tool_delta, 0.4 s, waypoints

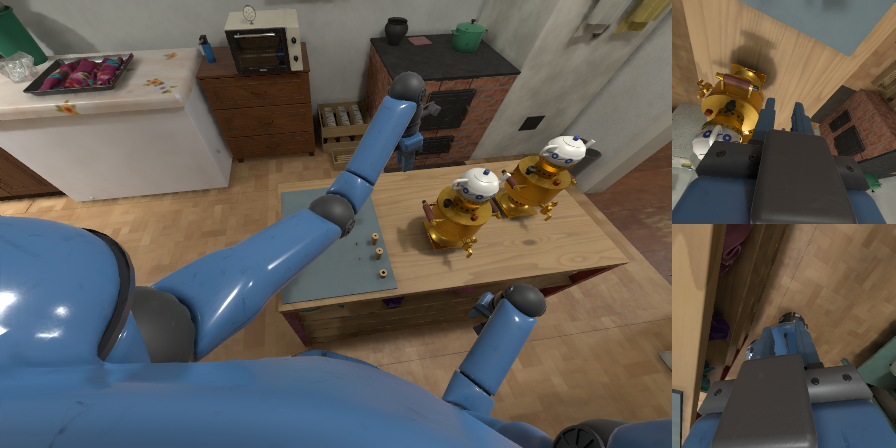R 441 778 181, 5 100 6, 70 1 -72, 32. L 202 491 554, 22 97 8, -33 -1 94, 26. Base. Head 14 56. Camera 792, 0 83 56, 100 0 0

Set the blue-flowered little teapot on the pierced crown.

done
